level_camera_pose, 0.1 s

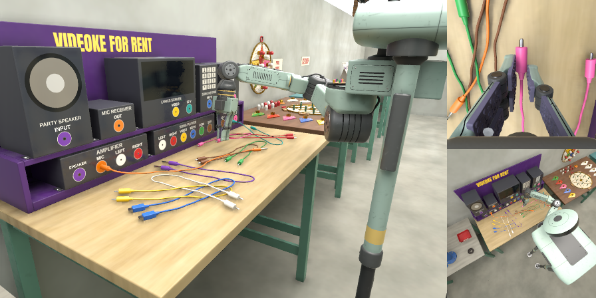R -4 307 1127, -9 99 -13, -84 0 55, 13. Base. Camera 369, 0 31 95, 100 -1 0
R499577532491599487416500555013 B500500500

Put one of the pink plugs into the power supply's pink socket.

R504570542489599489428500570000
